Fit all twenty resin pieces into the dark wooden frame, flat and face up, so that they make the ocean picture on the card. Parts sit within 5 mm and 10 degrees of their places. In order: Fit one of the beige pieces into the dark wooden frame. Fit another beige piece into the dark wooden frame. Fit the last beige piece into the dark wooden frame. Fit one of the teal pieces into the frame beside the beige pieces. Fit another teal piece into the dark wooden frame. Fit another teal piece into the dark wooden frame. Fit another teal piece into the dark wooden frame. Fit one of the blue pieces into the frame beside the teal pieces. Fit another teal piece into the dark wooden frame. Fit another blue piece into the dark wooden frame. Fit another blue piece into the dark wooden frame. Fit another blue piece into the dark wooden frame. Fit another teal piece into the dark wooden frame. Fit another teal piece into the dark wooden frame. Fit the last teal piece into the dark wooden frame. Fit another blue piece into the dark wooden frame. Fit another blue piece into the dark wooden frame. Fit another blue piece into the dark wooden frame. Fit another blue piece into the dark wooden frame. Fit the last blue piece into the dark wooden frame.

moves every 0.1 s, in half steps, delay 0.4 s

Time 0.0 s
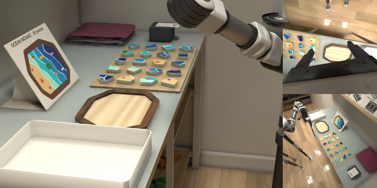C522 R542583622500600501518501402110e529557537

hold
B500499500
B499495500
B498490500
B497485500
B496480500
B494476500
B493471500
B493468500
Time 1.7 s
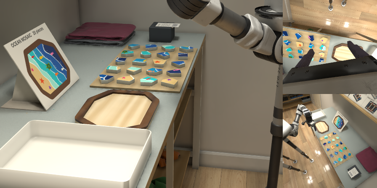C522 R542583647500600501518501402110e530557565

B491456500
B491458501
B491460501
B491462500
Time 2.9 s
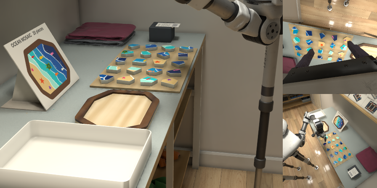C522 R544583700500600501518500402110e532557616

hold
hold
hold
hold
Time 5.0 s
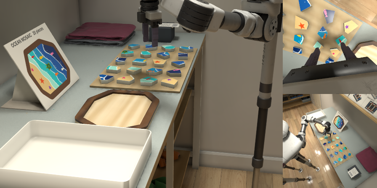C522 R504625682501600501541500409069e539576599

R471532483501496501500
R489514494
R495504497
hold
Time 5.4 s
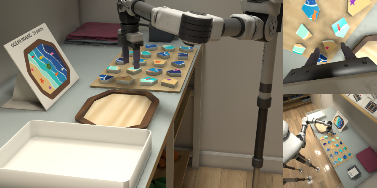C522 R487641671501600500550500414069e539585596

hold
hold
R499502501
R496508501
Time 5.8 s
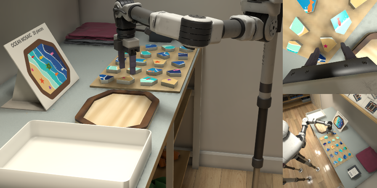C522 R485644670500600501551501414069e539588596

R493522498499500501500
R492530497
R493526498
R496516498
R499512499
R500512500
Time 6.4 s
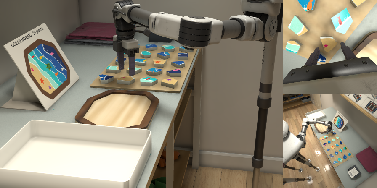C522 R484646670500600501551501414069e538589596

R500512500
R500512500
R500508500
R500504500
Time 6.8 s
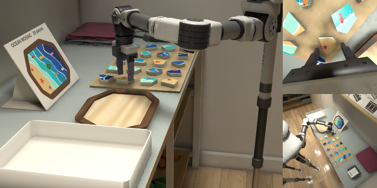C522 R483650669500600500551500414069e538591596

R500502500
R500502500500500500480
hold
hold
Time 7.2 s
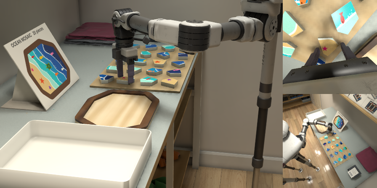C522 R483653669500600500551500414069e538592596

hold
hold
hold
R500500500500500500492
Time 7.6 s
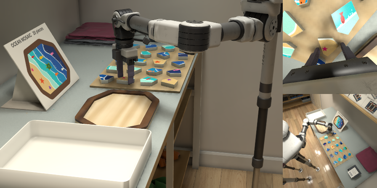C522 R483653669500600500551500414062e538592596

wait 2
R500488500
R500476500
R500466500
R500466500
R499470493500496500500
R497476479500488500500
